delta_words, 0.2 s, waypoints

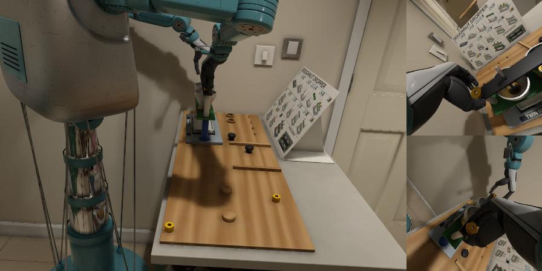R 36 307 1109, 0 100 0, -24 0 97, 35, tips 15 21 124, 21 71 125, 4 72 125. L 25 306 1358, 0 100 0, -99 0 -16, 37, tips 15 -20 125, 21 -72 126, 4 -72 125. Base. Camera 532, 3 41 91, 100 -7 0

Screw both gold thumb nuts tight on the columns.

R right 0 ccw 18 open 1t500500500i500501500m500500500 L right 1 away 1 ccw 23 close 1t500499500i500501500m500500500 B500500500
